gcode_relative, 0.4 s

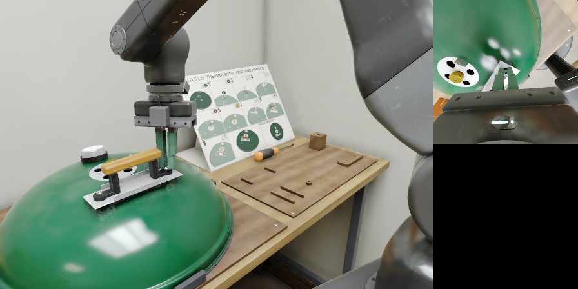R 481 203 154, -13 9 -99, -60 -80 0, 8. Camera -78 359 410, 84 -40 -36, -44 -90 -2

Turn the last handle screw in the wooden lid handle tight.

G91 G1 X-6.4 Y-2.8 Z1.2 A0.1 B0.1 C-44.9 S0.5
